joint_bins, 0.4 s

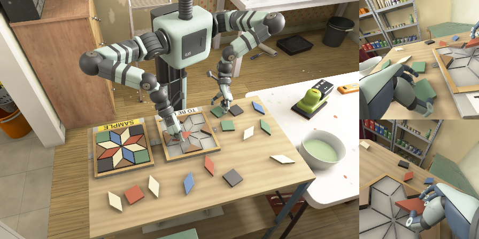R joints 145 75 29 134 47 27 -12, 450 -286 52, 16 36 -92, 91 -41 -1, 21, tips 14 16 91, 14 62 92, 5 37 54, -8 36 48. L joints 111 14 61 134 47 49 34, 391 -45 31, 3 -58 -82, -100 -5 0, 41, tips 13 -3 98, 13 -76 98, 5 -37 62, -8 -34 56. Torso joints 792. Base. Camera 1001 -658 874, -57 37 -73, 55 83 -1

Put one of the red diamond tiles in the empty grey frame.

145 174 125 129 145 119 80 20 128 129 128 128 127 127 128 129 127 128 129 127 128 129 128 128 127 128 126 130 128 128 128 128 128 128 128 128 128 128 128 128 128 128 128 128
